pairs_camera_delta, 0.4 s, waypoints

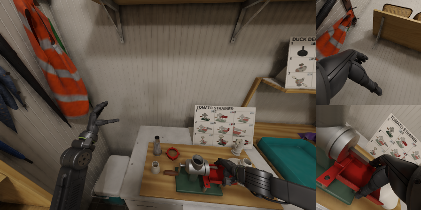R 305 336 519, -9 82 56, 8 -55 83, 79, tips 12 -8 104, 17 85 106, 3 82 105, -10 82 102, -23 85 87. L -211 30 475, 69 -40 61, 61 77 -18, 81, tips 13 10 103, 18 -89 104, 3 -90 105, -11 -90 102, -24 -88 86. Base. Camera 684, 0 -84 -54

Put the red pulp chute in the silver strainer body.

R: position x=+0 y=+11 z=+7 rotation rx=+0.0 ry=+0.0 rz=+0.3 grip=-15 thumb thumb_x=+0 thumb_y=+22 thumb_z=+3 index index_x=-1 index_y=-9 index_z=+2 middle middle_x=+0 middle_y=-9 middle_z=+0 ring ring_x=+1 ring_y=-6 ring_z=+1 little little_x=+0 little_y=+1 little_z=+0 | L: position x=+0 y=+0 z=+0 thumb thumb_x=+0 thumb_y=+0 thumb_z=+0 | base forward=+0 left=+0 turn_left=+0.0
